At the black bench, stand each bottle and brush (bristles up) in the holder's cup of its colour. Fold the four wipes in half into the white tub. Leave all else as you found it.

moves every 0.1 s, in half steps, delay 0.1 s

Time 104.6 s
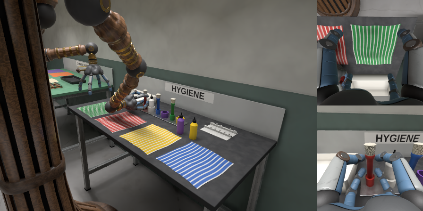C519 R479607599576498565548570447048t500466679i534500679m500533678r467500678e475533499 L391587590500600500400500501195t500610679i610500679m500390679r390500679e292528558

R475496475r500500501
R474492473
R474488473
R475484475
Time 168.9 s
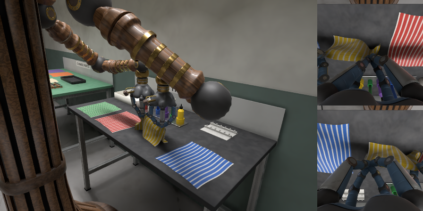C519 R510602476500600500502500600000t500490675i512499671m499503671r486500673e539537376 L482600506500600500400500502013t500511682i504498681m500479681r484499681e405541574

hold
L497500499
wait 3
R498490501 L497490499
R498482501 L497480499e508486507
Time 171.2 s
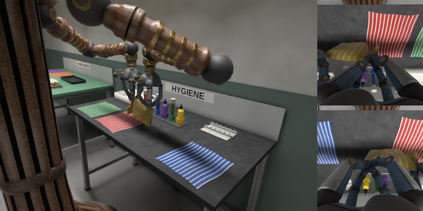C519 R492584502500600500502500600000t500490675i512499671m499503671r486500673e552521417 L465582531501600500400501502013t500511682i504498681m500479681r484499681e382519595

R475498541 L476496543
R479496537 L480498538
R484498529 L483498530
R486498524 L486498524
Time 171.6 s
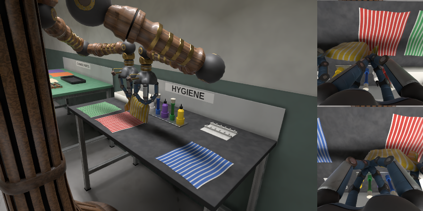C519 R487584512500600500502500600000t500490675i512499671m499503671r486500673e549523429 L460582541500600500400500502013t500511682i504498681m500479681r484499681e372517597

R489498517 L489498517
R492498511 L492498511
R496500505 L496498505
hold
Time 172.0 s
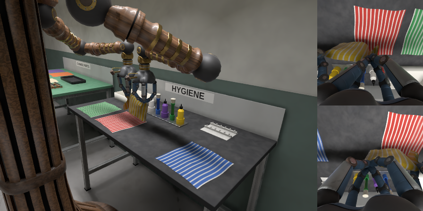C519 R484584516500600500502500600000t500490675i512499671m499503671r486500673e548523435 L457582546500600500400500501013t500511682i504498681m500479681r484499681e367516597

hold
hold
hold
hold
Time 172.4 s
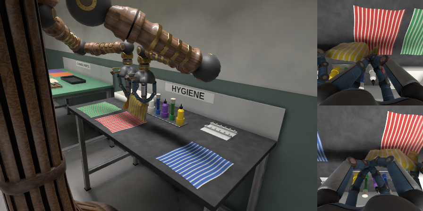C519 R484584517500600500502500600000t500490675i512499671m499503671r486500673e548523435 L457582546500600500400500501013t500511682i504498681m500479681r484499681e367516597

R500498496 L502500495
R502498495
hold
hold
hold
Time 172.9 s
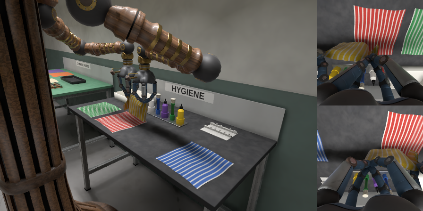C519 R485584516500600500502500600000t500490675i512499671m499503671r486500673e548523434 L457582546500600500400500501013t500511682i504498681m500479681r484499681e367516597

hold
hold
hold
B500503500
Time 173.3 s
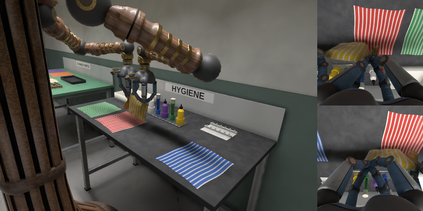C519 R485584516500600500502500600000t500490675i512499671m499503671r486500673e548523434 L457582546500600500400500501013t500511682i504498681m500479681r484499681e367516597

B500510500
L497498499 B500519500
B500528500
L493500504499502498500 B500535500
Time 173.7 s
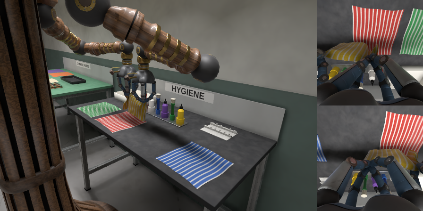C519 R482584519499600501502499600000t500490675i512499671m499503671r486500673e545523437 L455582548499600500400499501013t500511682i504498681m500479681r484499681e364516600

B500542500
B500548499
B500553499
B500557499
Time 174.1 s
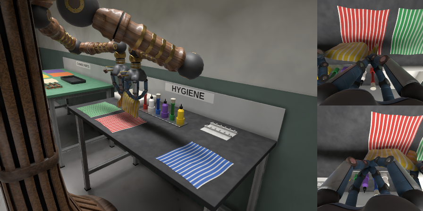C519 R469584532500600501502499600000t500490675i512499671m499503671r486500673e533523450 L442582561500600500400500502013t500511682i504498681m500479681r484499681e352516613

B500560500
B500562500
B500563500
B500563499
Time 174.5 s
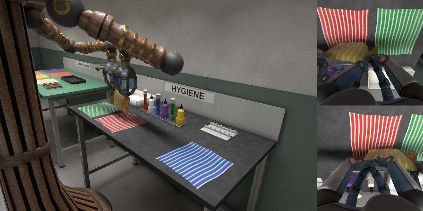C519 R451584551500600500502500600000t500490675i512499671m499503671r486500673e514523468 L424582580500600500400500503013t500511682i504498681m500479681r484499681e334516632

B500561499
B500558500
B500554500
B500549500
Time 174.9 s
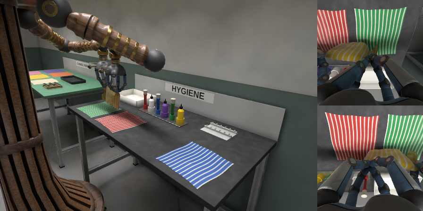C519 R432584570500600500503500600000t500490675i512499671m499503671r486500673e495523488 L405582600500600500400500503013t500511682i504498681m500479681r484499681e315516651

B500544500
B500537500
B500530499
B500522500
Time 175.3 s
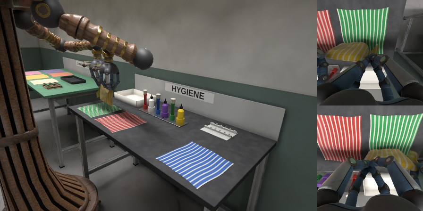C519 R418584584500600500503500600000t500490675i512499671m499503671r486500673e482523502 L391582614500600500400500503013t500511682i504498681m500479681r484499681e302516666

B500514500
hold
hold
hold
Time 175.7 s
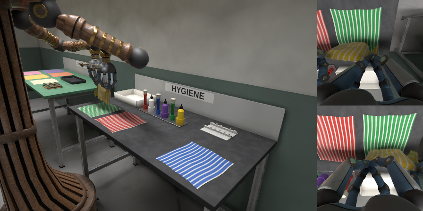C519 R414584589500600500503500600000t500490675i512499671m499503671r486500673e477523506 L387582619500600500400500503013t500511682i504498681m500479681r484499681e297516670

hold
hold
hold
hold
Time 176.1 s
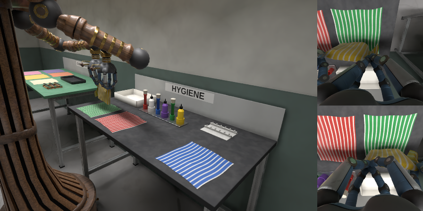C519 R414584588500600500503500600000t500490675i512499671m499503671r486500673e477523506 L387582618500600500400500503013t500511682i504498681m500479681r484499681e297516670

hold
hold
R503500501 L503500501
R507502505 L507502505
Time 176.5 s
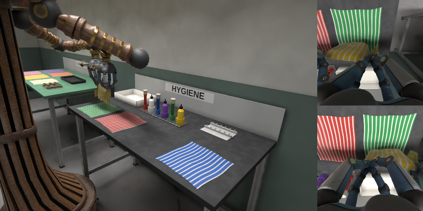C519 R414584589500600500503500600000t500490675i512499671m499503671r486500673e477523506 L387582618500600500400500503013t500511682i504498681m500479681r484499681e297516670

R512504509 L510502510
R515504515 L515504515
R518504520 L520506519
R523506524 L524508523
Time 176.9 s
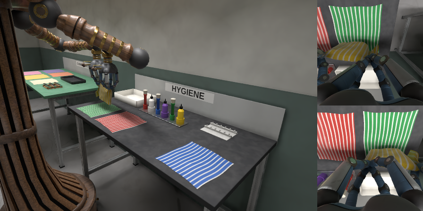C519 R417585591500600500503500600000t500490675i512499671m499503671r486500673e477523507 L389583621500600500400500503013t500511682i504498681m500479681r484499681e298516670

R529510527 L527508528
R533510530 L531508531
R533510530 L531510531
R531510531e501490513 L531510531
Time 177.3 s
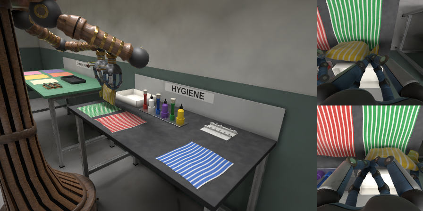C519 R423587598500600500503500600000t500490675i512499671m499503671r486500673e477523509 L396585627500600500400500503013t500511682i504498681m500479681r484499681e301516670

R532510533e500488516 L532510533
R534508532 L532508533
R534508532 L534508532e524490503
R532506533 L534506532
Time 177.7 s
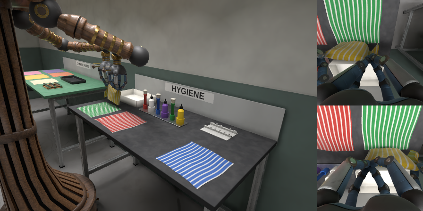C519 R429589604500600500503500600000t500490675i512499671m499503671r486500673e477521512 L402587634500600500400500503013t500511682i504498681m500479681r484499681e305515670

R534506532 L534504532
R533504530 L533504530
R533504530 L533504530
R532502533e497488523 L534502532
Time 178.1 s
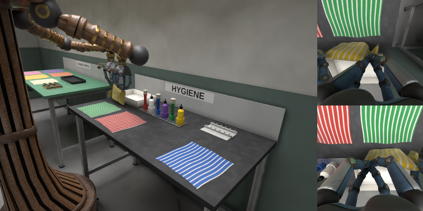C519 R438591613500600500503500600000t500490675i512499671m499503671r486500673e476520516 L411589643500600500400500503013t500511682i504498681m500479681r484499681e310514670

R534502532e497484524 L534502532
R535500531 L534500532
R534500532 L534500532
R534502532 L534502532
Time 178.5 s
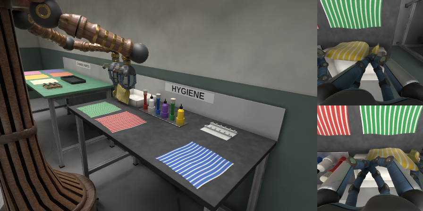C519 R445592620499600500503500600000t500490675i512499671m499503671r486500673e475517520 L418590650500600499400500503013t500511682i504498681m500479681r484499681e316513670

R534504532 L534504529e534492495
R533506530 L533506530e534490495
R534508529 L534508532
R533510530 L534510532
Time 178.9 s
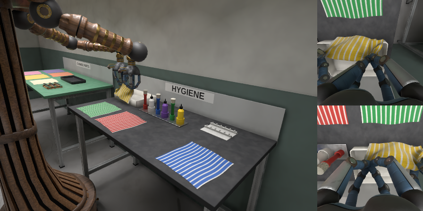C519 R453593628499600500503500600000t500490675i512499671m499503671r486500673e473516525 L426591657500600499400500503013t500511682i504498681m500479681r484499681e323511669

R533512530 L533512530
R532514528e485494531 L531514531
R530518529e483494535 L532516528
R530520529e480498534 L529518527
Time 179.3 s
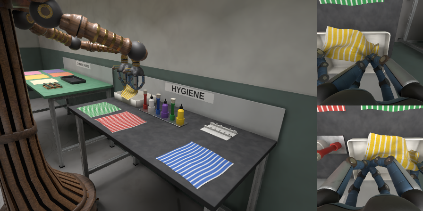C519 R460596634499600500503500600000t500490675i512499671m499503671r486500673e471515531 L433594664500600499400500503013t500511682i504498681m500479681r484499681e330511666

R531522526e478500535 L528522526
R528522526 L528524526
R523524521 L523524521
R519524517 L520524516
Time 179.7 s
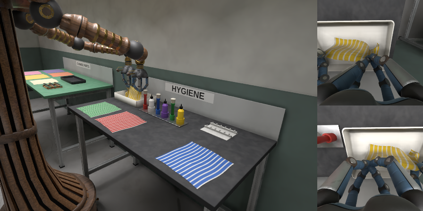C519 R468602642499600500503500600000t500490675i512499671m499503671r486500673e467514538 L440600671500600499400500503013t500511682i504498681m500479681r484499681e337512663

R516522512 L517522514
R512522509 L512520509
R508520507 L507518505
R505516504 L505516504
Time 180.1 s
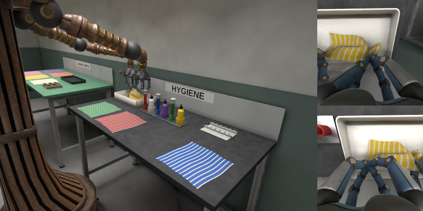C519 R472607645499600500503500600000t500490675i512499671m499503671r486500673e463516543 L444605675500600499400500503013t500511682i504498681m500479681r484499681e342514660

R503510501 L502512503e517500490
R502506499 L501508502
R500502500
R499500498
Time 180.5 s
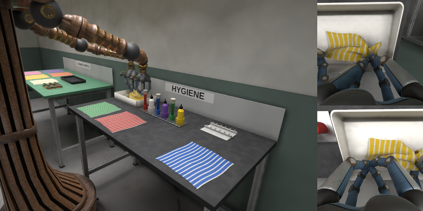C519 R473610647500600500503500600000t500490675i512499671m499503671r486500673e461517544 L445609676500600500400500503013t500511682i504498681m500479681r484499681e344514659

hold
hold
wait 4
R502502499 L500502500
R503508501 L503508501
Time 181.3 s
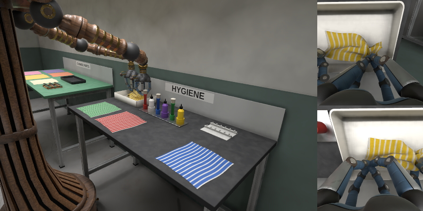C519 R473611647500600500503500600000t500490675i512499671m499503671r486500673e461517544 L445609676500600500400500503013t500511682i504498681m500479681r484499681e344515659

R505514504 L505516504
R507518505 L507520505
R507522505 L506522506
R505522504 L505522504
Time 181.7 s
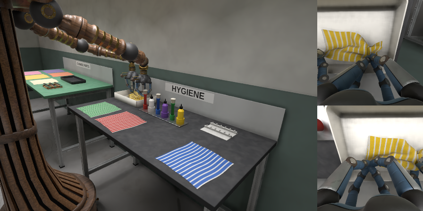C519 R474614648500600500503500600000t500490675i512499671m499503671r486500673e458518547 L447612678500600500400500503013t500511682i504498681m500479681r484499681e347516657

R503522501 L504524503
R502522499 L503524501
R502520499 L500520500
R502516499 L502516499
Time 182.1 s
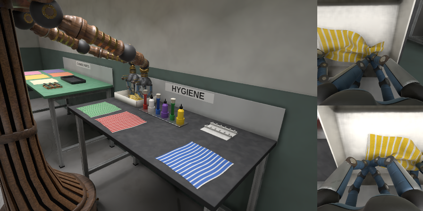C519 R475619649499600500503500600000t500490675i512499671m499503671r486500673e454519550 L448617679500600500400500503013t500511682i504498681m500479681r484499681e350518654

R499512498 L501512497
R498508497 L499510498
Rt500522484 L497504499
hold
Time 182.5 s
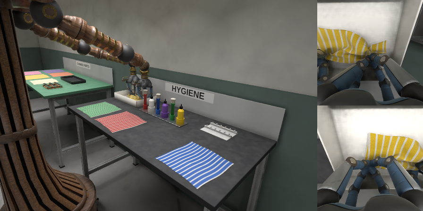C519 R476623650500600500503500600000t500490675i512499671m499502671r486500673e452520552 L449621679500600500400500503012t500511682i504498681m500479681r485499681e351520653

hold
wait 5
Rt500518487i479501485m501479483r525500483 Lt500489493i489502494m500515492r512501493
Rt500502495i495501496m501499496r508500494 Lt500503497i505502499m500504495r500501496
Rt500483502i515501505m501523506r487500503 Lt500516498i521502499m500491497r486501498
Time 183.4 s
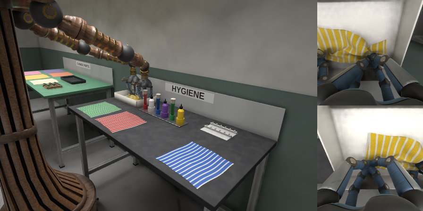C519 R476623650500600500503500600000t500490675i512499671m499502671r486500673e452521552 L449621679501600500400501503013t500511682i504498681m500479681r484499681e351520653

Rt500477504i522501507m501532509r479500506 Lt500521498i529502500m500486499r481500499
Rt500480505m500528509 Lt500518499i533501501m500484501r482500501
Rt500490502 Li517500499m500491501r491500501
Rr496500501 Lm500497500
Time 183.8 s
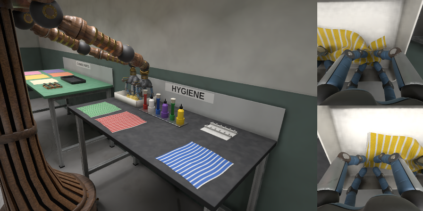C519 R476623650500600500503500600035t500471678i528500677m500526677r472500677e452521552 L448622679500600500400500503039t500529680i524500680m500470678r471500678e351520652

Rm500503500
Lm500501500
Rm500501500
hold
Li500500501
